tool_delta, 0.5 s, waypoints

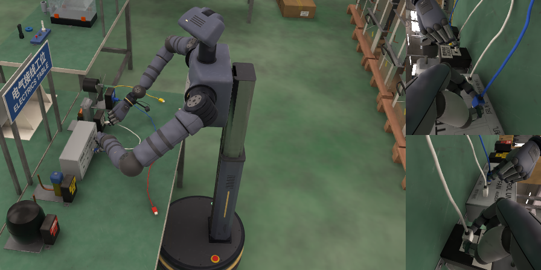R -387 1423 1694, -75 66 6, -9 -1 -100, 6, tips 16 33 124, 16 61 125, 7 45 63, -10 43 56, -22 42 51. L -408 1423 1482, -59 80 11, -15 3 -99, 5, tips 15 -33 124, 15 -62 125, 7 -45 63, -10 -43 56, -21 -41 51. Base. Camera 1481, 5 66 75, 100 -7 0

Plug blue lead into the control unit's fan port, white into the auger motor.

R492501510499499497495t502518494i503483494m500500500r500500500l501500501 L491500507501496504495t502482493i503518493m500500500r500501501l501501502 B501500501
